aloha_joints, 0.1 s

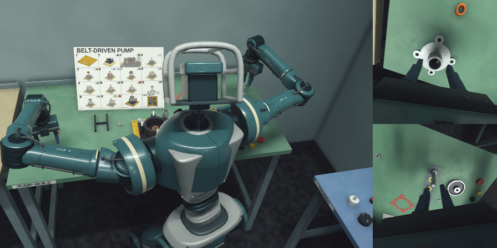R joints 124 92 -109 97 -89 105 86, 351 -531 177, 0 0 -100, -98 -18 0, 26. L joints 110 59 -120 88 -80 77 16, 493 381 83, 1 0 -100, -16 -99 0, 59. Torso joints 350. Base. Camera -550 465 1082, 59 -44 -68, -54 -84 7
[1.912, 1.034, -2.100, 1.535, -1.388, 1.341, 0.277, 0.53, 2.164, 1.603, -1.896, 1.697, -1.554, 1.839, 1.494, 0.24, 0.350, 0.000, 0.000, 0.000]

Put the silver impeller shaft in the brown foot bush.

[1.911, 1.033, -2.100, 1.535, -1.388, 1.341, 0.277, 0.53, 2.153, 1.602, -1.902, 1.688, -1.559, 1.822, 1.484, 0.24, 0.350, 0.000, 0.000, 0.000]
